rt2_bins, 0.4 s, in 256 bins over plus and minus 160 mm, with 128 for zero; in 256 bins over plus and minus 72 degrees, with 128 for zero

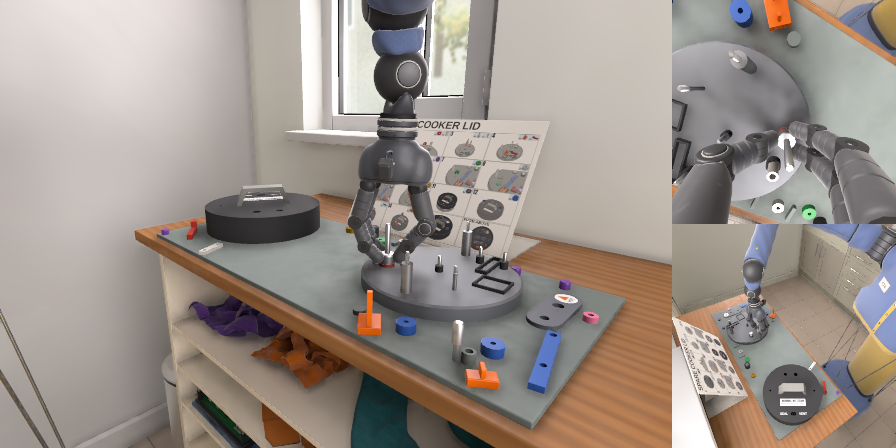R 720 -179 56, -2 3 -100, -66 75 3, 12, tips 0 -18 176, 15 15 177, -15 18 178. Base. Camera 362 -701 278, 43 86 -27, 89 -45 -1

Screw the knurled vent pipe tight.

0 128 128 126 129 128 108 255 128 133 124 128 123 125 128 122 125 128 128 128
